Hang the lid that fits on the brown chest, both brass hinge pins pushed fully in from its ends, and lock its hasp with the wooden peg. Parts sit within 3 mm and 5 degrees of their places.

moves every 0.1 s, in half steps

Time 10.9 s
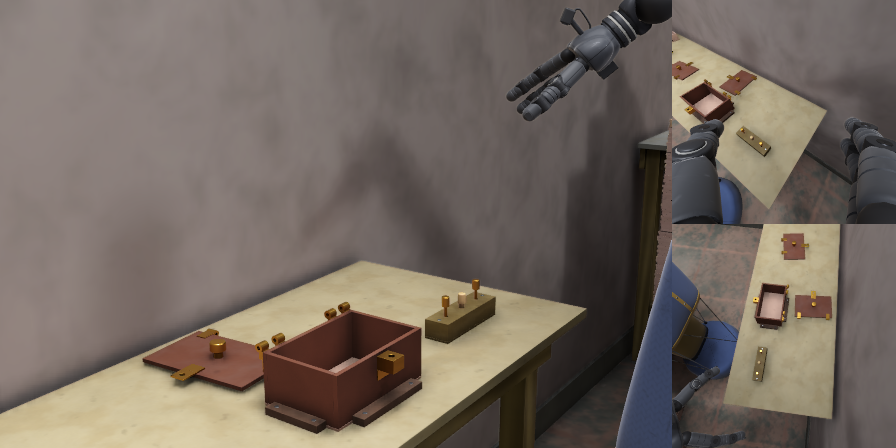C516 R581555621424564506509502600152t500408677i515590678m485590678e738549637

R501498496
hold
hold
R498496498
hold
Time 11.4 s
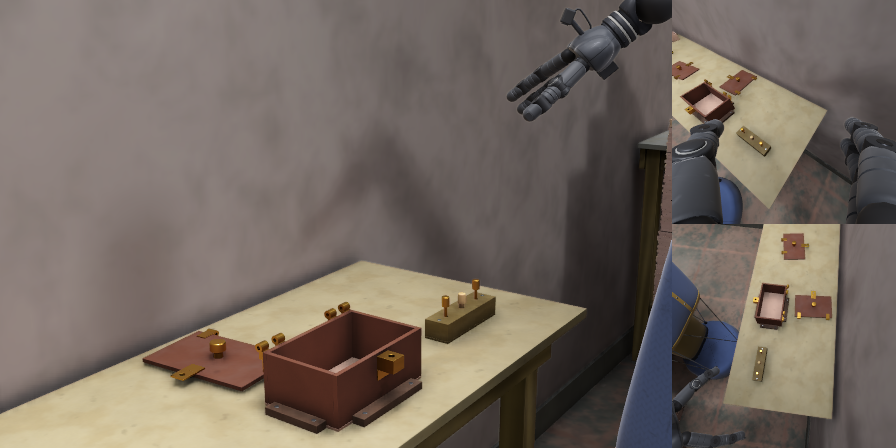C516 R581555621424564506509502600152t500408677i515590678m485590678e738549637

hold
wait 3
R497498493498502500500t500501500i500499500m500499500
R479504485486514499500t500509500i500491500m500491500
R458512476470528495500t500512500i500488500m500488500
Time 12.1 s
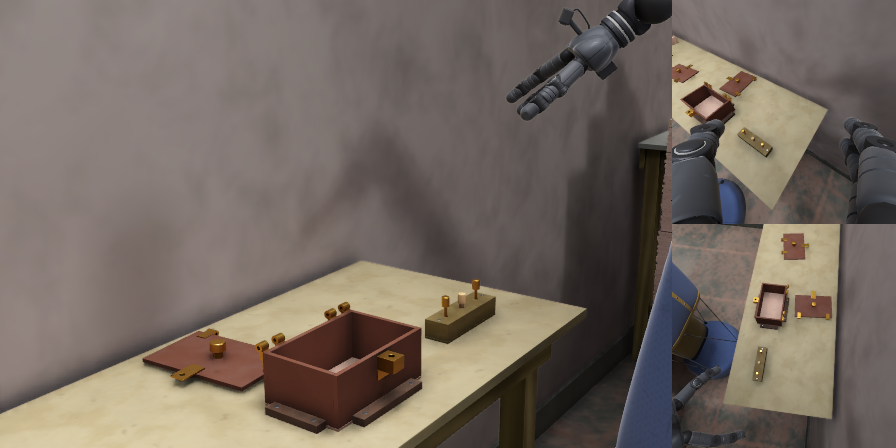C516 R579555620424565506514506599152t500411677i515587679m485587679e736548638

R440520468456540494500t500511499i500489499m500489499
R430522464450550495500t500508499i500490499m500490499
R427524461448554494500t500506500i500489500m500489500
R423526458448556492500t500506500i500488500m500488500e384466541
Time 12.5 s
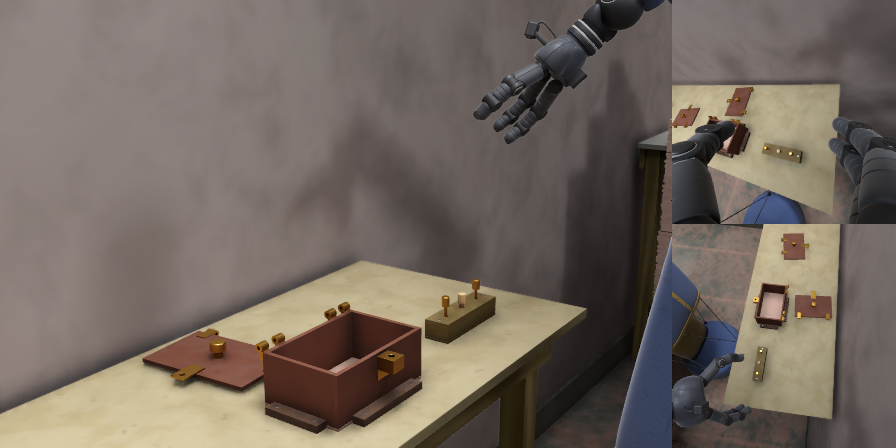C516 R565561614429570507546538580125t500424677i515572678m485572678e714543648

R420528455450556493500t500506500i500488500m500488500e379462534
R413530451452558495500t500507500i500488500m500488500e384444521
R407534450454558496500t500508500i500488500m500488500e394420506
R403534447454558496500t500509500i500488500m500488500e395400492
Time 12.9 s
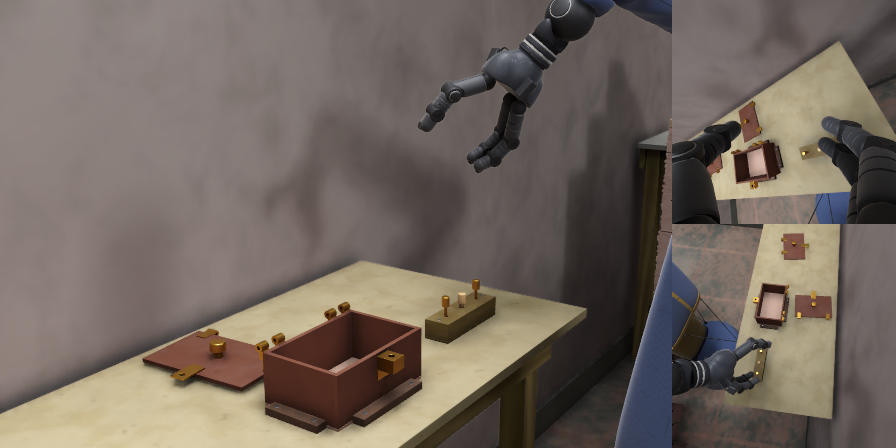C516 R546568605436576509573558536101t500433677i515557678m485557678e686529653

R400536446454560496500t500509500i500488497m500488497e392388479
R397540448458562496500t500509500i500488492m500488492e378402476
R397542448460562497500t500509500i500487486m500487486e365440481
R398544446459560499500t500510500i500488486m500488486e354478483
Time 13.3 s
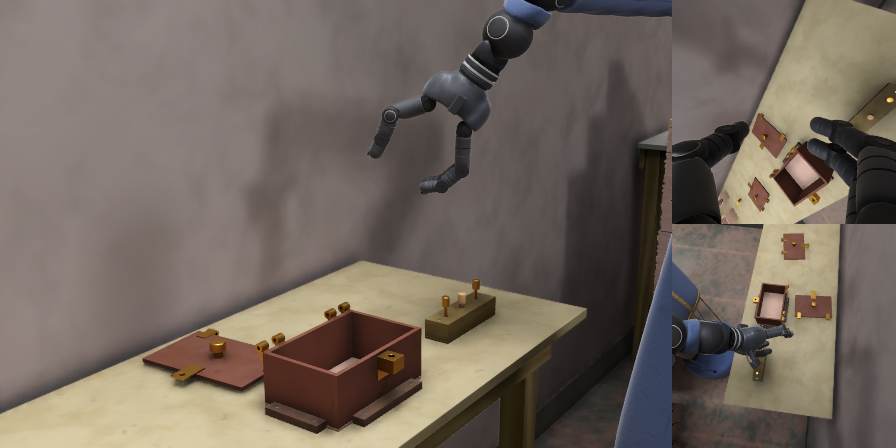C516 R524577594443581511579558481073t500444677i515540670m485540670e658508649

R396546445459562499500t500510496i500490490m500490490e347496479
R392546442461564499500t500512490i500497495m500497495e346504475
R392548442464564498500t500512486i500498499m500498499e353494462
R394550443464566498500t500513486i500498500m500498500e363480446
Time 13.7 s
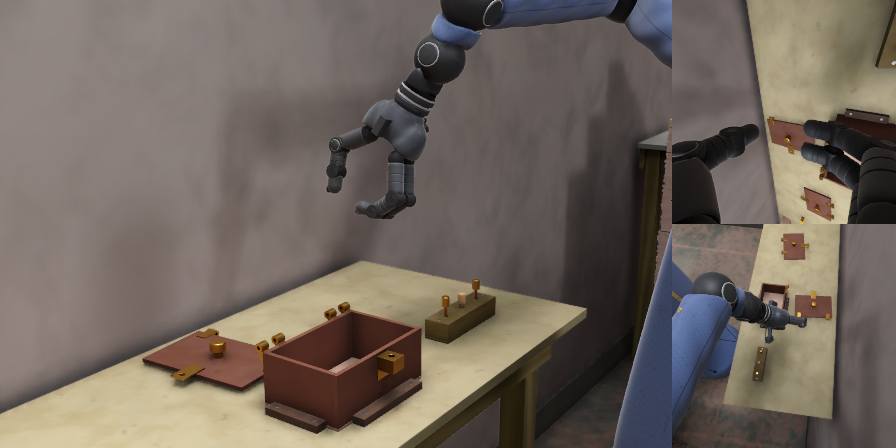C516 R501588583450586512559544432049t500459667i515531660m485531660e624506642

R394548443465568500500t500509493i500499500m500499500e367494445
R394552445465572500500t500501503i500497499m500497499e366522449
R395556447465574500500t500494504i500499500m500499500e368538447
R397560448467576501500t500500497e376516431
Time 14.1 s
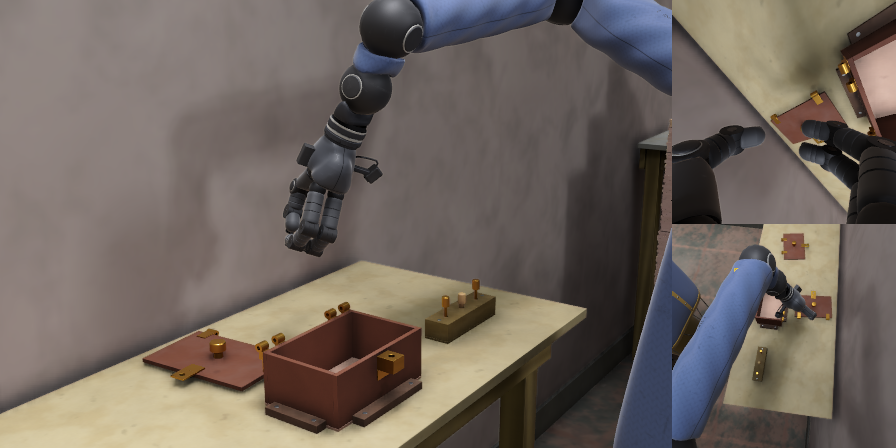C516 R478600572458590513515521403042t500464664i515529660m485529660e594507630

R399562448469574501500t500503495e384518426
R403566449475566500500t500505496e388544433
R408576452481550502500e396568441
R423576460487534501500e418568455
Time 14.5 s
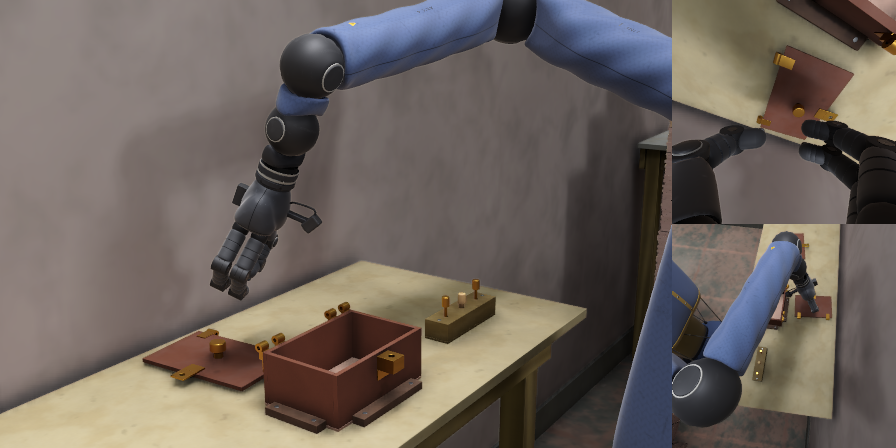C516 R460613563465593514471504404039t500467659i515529660m485529660e570514614

R452568475t500501500e449556474
R476548486
R493522496
R500502498
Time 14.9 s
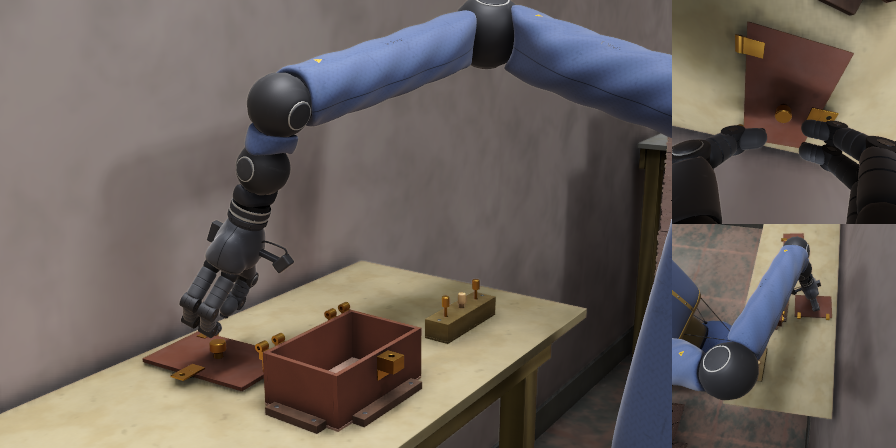C516 R450627559466593515461500408038t500469659i515529660m485529660e562522610

R502496498500500502500
hold
hold
hold
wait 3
